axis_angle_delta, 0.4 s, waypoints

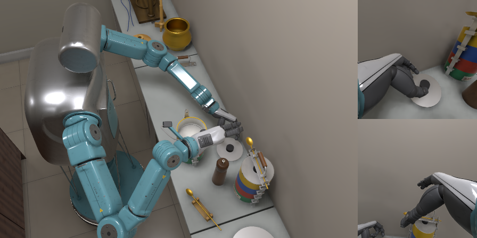R 515 -283 378, 52 52 -67, 84 -17 52, 96, tips 15 -12 123, 21 106 124, 4 106 125. L 623 -138 58, -2 -74 -67, -100 2 1, 30, tips 15 -16 124, 15 -78 125, 6 -43 75. Base. Camera 289 -793 1247, 9 55 -83, 99 -15 1

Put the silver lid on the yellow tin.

right position: 0.0 0.0 0.0
left position: 0.3 -2.5 -3.6; rotation: -0.13 -0.68 0.72 0.7; gripper: 3.0; thumb: 0.0 0.1 0.0; index: 0.0 0.0 0.0; middle: 0.0 0.0 0.0
